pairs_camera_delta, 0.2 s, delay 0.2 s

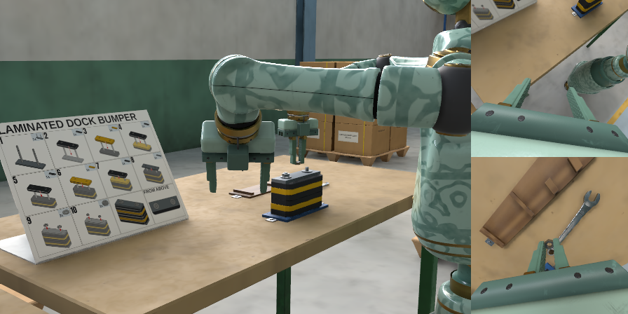R 183 8 1704, 0 98 18, 94 -6 35, 16. L 5 45 955, 0 71 70, 100 1 -1, 72. Base. Camera 403, 0 -98 -17

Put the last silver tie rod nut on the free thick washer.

R: position x=+2 y=-17 z=-100 rotation rx=-0.1 ry=-16.4 rz=-3.3 grip=-16 | L: position x=+0 y=+0 z=+0 | base forward=+0 left=+0 turn_left=+0.0
